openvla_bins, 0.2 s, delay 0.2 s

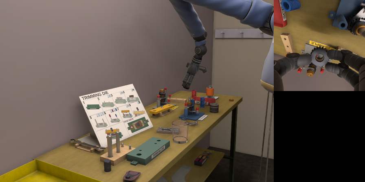R 338 -40 1929, -25 83 49, -39 38 -84, 29, tips 0 -27 159, 15 25 161, -15 24 160. Base. Camera 573, -3 -98 -22

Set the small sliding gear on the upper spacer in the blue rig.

128 140 103 110 134 110 23 128 128 128 128 128 128 128 128 128 128 128 128
